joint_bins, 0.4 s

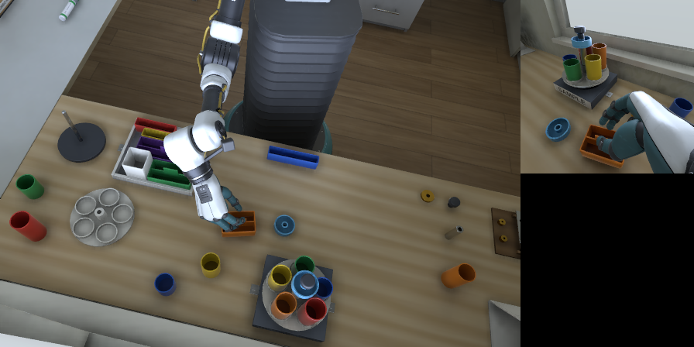R joints 39 14 73 43 -71 8, 648 -224 848, 1 57 -82, 100 -1 0, 17, tips 15 31 124, 24 62 125, 6 63 125, -10 40 66, -22 39 60. Torso joints 314. Base. Camera 999 -265 1737, -46 10 -88, 6 99 8

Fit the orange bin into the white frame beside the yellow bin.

127 127 112 131 140 116 45 128 128 128 128 128 128 128 128 128 128 128 128 128 128 128 128 128 128 128
